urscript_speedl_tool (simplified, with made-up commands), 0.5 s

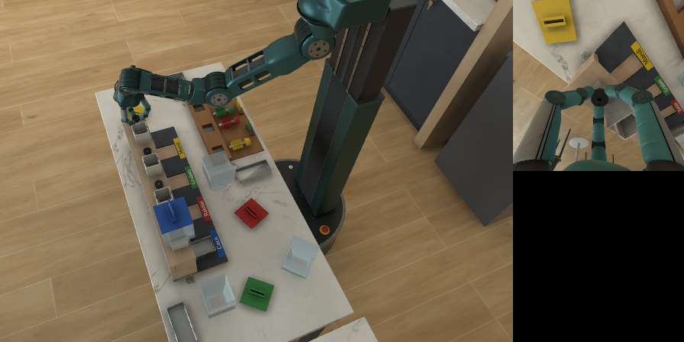R -353 1176 987, 3 100 -1, 63 -3 -78, 21, tips 0 -17 152, 17 10 152, -18 10 151. Base. Camera 1347, 5 83 55, 100 -6 0

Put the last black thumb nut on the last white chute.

speedl(in_tool([-0.001, 0.002, 0.008, 0.00, 0.00, 0.00]), a=5)
rq_move(244)
set_thumb([0.000, 0.000, 0.000])
set_index([0.000, 0.000, 0.000])
set_middle([0.000, 0.000, 0.000])
set_base([0.000, 0.000, 0.000])
